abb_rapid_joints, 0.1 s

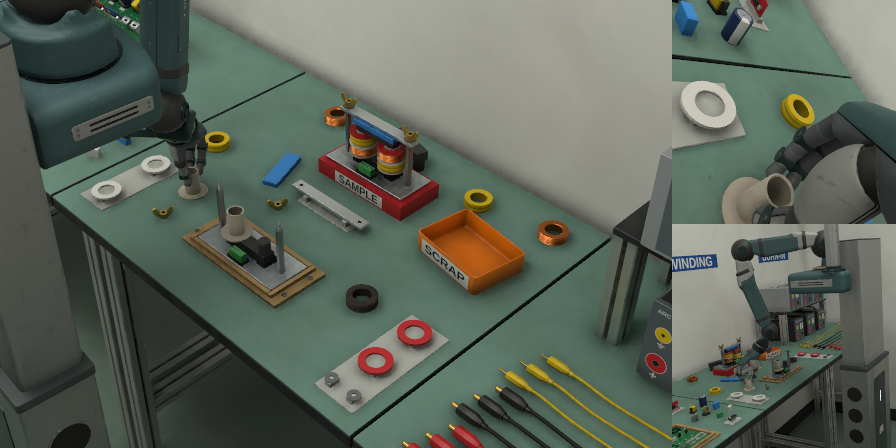R joints -36 84 115 -55 0, 355 236 43, 0 0 -100, 81 59 0, 22, tips 16 29 124, 24 66 125, 6 66 125. Torso joints 916. Base. Camera -419 -1095 1136, 50 60 -62, 76 -65 -1
MoveAbsJ [-36.3,83.7,114.8,-55.2,0.0], vmax, fine, tool0;
g_MoveTo 21.5;
Set_thumb [15.7,29.3,124.3];
Set_index [23.5,66.2,125.4];
Set_middle [6.3,65.5,125.3];
Set_torso [916.1];
Set_base [0.0,0.0,0.0];

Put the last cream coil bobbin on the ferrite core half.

MoveAbsJ [-36.3,81.7,116.8,-55.2,0.1], vmax, fine, tool0;
g_MoveTo 5.9;
Set_thumb [17.4,47.8,118.5];
Set_index [22.5,57.2,122.4];
Set_middle [6.3,56.5,121.3];
Set_base [-0.1,0.0,0.0];
